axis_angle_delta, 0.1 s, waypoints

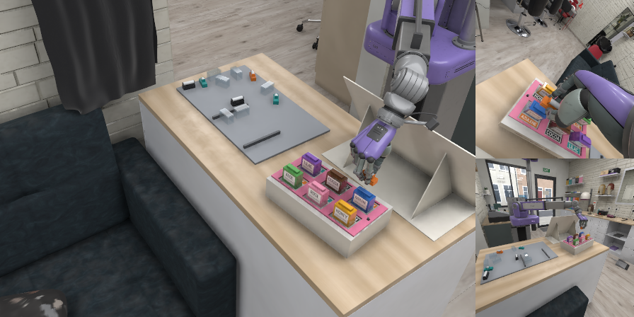R 679 425 1054, -1 -1 -100, 99 11 -1, 14, tips 15 32 122, 23 61 123, 6 61 123, -8 28 65, -17 31 57. Base. Camera 1453 959 1869, -44 -61 -65, -82 58 1

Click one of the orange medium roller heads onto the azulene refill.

position: 0.1 0.3 -2.9; rotation: 0.59 -0.46 -0.67 0.3; gripper: 0.0; thumb: 0.1 1.3 -0.4; index: 0.0 -0.5 -0.2; middle: -0.1 -0.7 -0.3; ring: 0.0 0.0 -0.1; little: 0.1 0.0 0.1
base: 0.0 0.0 0.0
